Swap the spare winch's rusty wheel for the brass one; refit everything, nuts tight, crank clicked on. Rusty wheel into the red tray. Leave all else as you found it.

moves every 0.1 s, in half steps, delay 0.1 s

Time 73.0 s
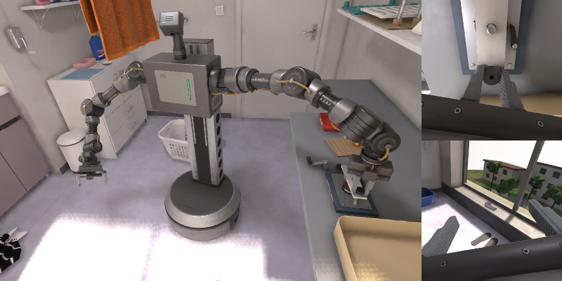C534 R339701466548507412422459454110e314647571 L613655390500600500595500468025e571578444

L500500500500370500500e498500499
L500500500500380500500e500500500
L500500500500418500500
L500500500500462500500
hold
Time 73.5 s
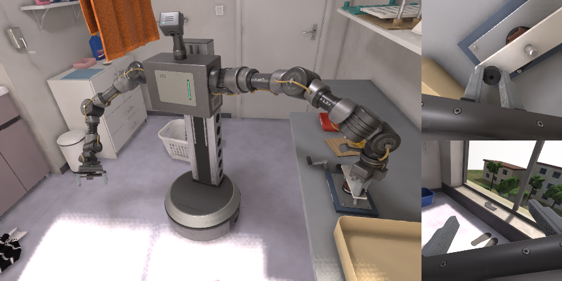C534 R339701466548507412422459454110e314647571 L613655390500600500585500552025e571578444

hold
L500500500500500500510
hold
hold
hold
L500500500499508502500
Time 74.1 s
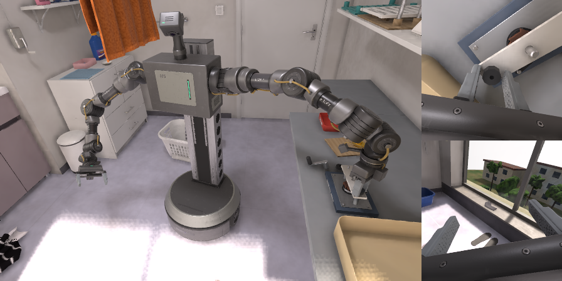C534 R339701466548507412422459454110e314647571 L613655390500600500585500553035e571578444

L500500500500546500500
L502500501500590500500
L500498500500620500500
L500498500500628500500
L500498500500630500500
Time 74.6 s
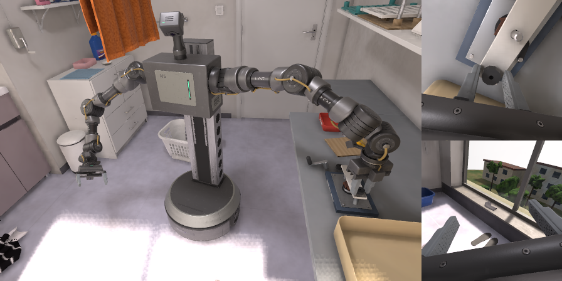C534 R339701466548507412422459454110e314647571 L613655390500600500600500499035e572576445

L500500500500628500500
L499500502500628500500
L499500502500628500500
L500500500500628500500
L501498498499628502500
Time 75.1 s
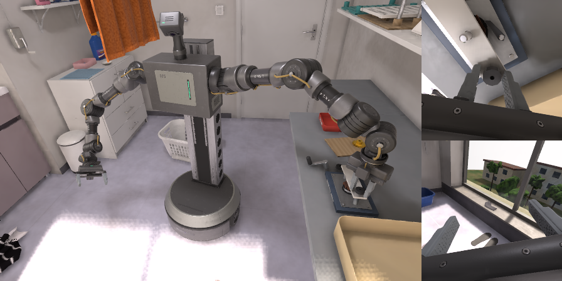C534 R339701466548507412422459454110e314647571 L613655390500600500549500413035e571570447

L500500500499628502500
L500500500500630500500
L500500500498630499500
L500498500500628500500
L500500500499626502500
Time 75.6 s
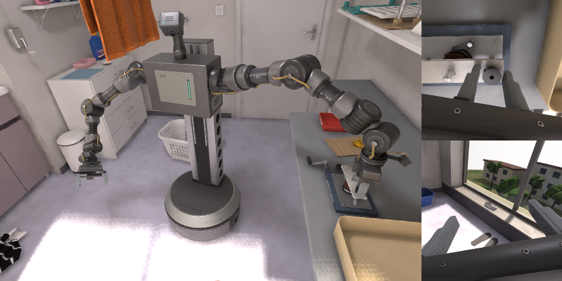C534 R339701466548507412422459454110e314647571 L613655390500600500448500415035e569568446

L500500500500628500500
L500500500500628500500
L500498500500628500500
L500498500499628502500
L500500500499628502500e507528495
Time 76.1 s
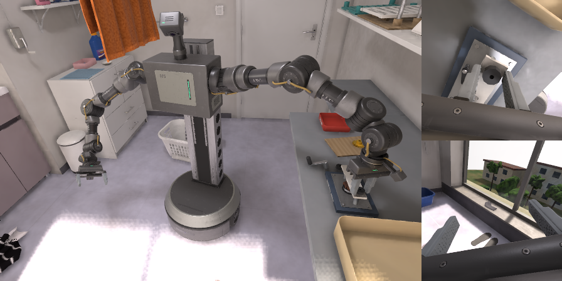C534 R339701466548507412422459454110e314647571 L613655390500600500400500502035e568570445

L500500500499628502500
L499502502500630500500
L499502502500628500500
L499500502500626500500e514530503
L500498500500628500500e513522505
